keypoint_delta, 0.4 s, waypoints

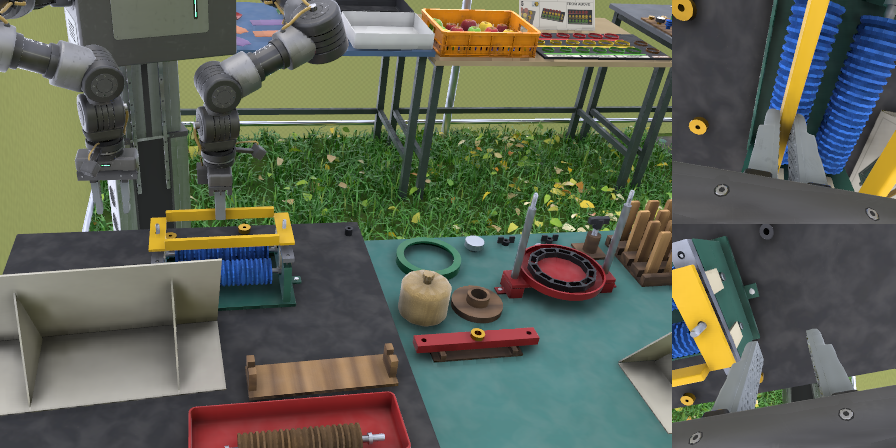R -396 760 1199, 0 100 0, -99 0 -17, 40. L -191 801 1268, 0 100 1, 18 1 -98, 9. Base. Camera 957, 4 54 84, 100 -7 0

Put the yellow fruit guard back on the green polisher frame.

R500500500 L500516500504501479496500520 B500500500
